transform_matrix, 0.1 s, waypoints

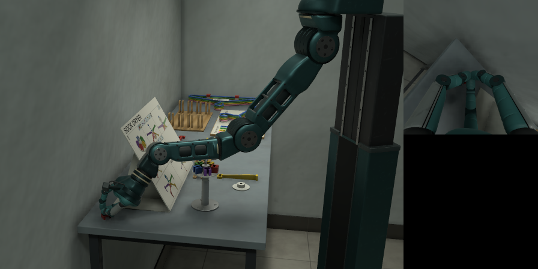R 713 -50 871, 58 -47 -66, -29 -88 37, 0, tips 0 -8 152, 7 4 153, -7 4 152. Base. Camera 808 1289 1528, -27 -91 -30, -96 28 1
matrix: 0.762 -0.293 0.578 0.713 0.022 -0.880 -0.475 -0.050 0.647 0.375 -0.664 0.871; gripper: 0.000; thumb: 0.000 -0.008 0.152; index: 0.007 0.004 0.153; middle: -0.007 0.004 0.152
base: 0.000 0.000 0.000

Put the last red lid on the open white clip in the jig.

matrix: 0.761 -0.301 0.575 0.714 0.014 -0.878 -0.479 -0.051 0.649 0.372 -0.663 0.868; thumb: 0.000 -0.004 0.150; index: 0.002 0.001 0.150; middle: -0.002 0.001 0.150
base: 0.000 0.000 -0.001
